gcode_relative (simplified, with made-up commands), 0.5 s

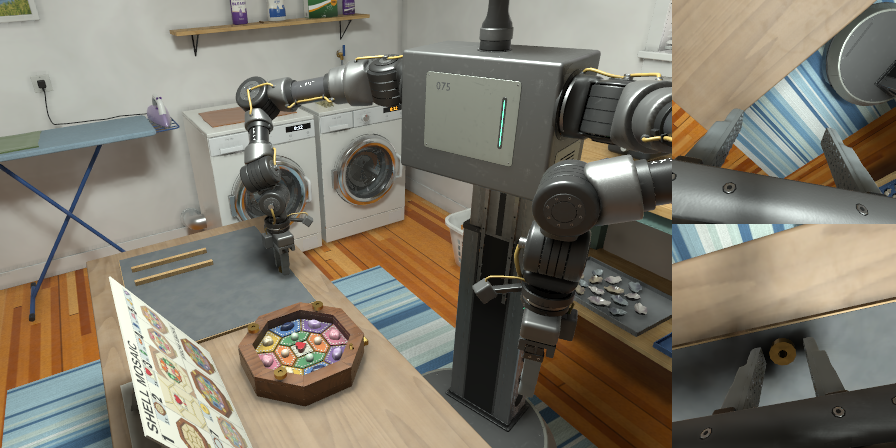R 324 -442 29, 0 0 -100, 30 95 0, 40. L 430 317 214, 1 -3 -100, -93 -36 0, 80. Base. Camera 1020 529 763, -61 -65 -46, -71 70 -5

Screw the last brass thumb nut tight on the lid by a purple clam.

T1 G91 G1 X-0.7 Y-0.1 Z-3.0 A0.0 B0.0 C0.0 S0.1
